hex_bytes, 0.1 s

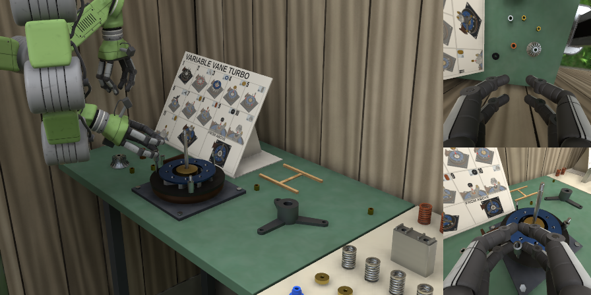R -195 646 1521, 85 50 14, 16 0 -99, 0, tips 18 -5 146, 18 8 146, -18 14 146, -18 -14 147. L -328 558 1767, 0 100 0, -70 0 -71, 25, tips 19 21 147, 18 -20 147, -18 -21 147, -18 21 147. Base. Camera 773, -1 40 92, 100 3 0

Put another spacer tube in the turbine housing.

7A17FF83D800800800FEF800800800800800800800800800800800800800800800800800800CDD800800800800800800800800800800800800800800800
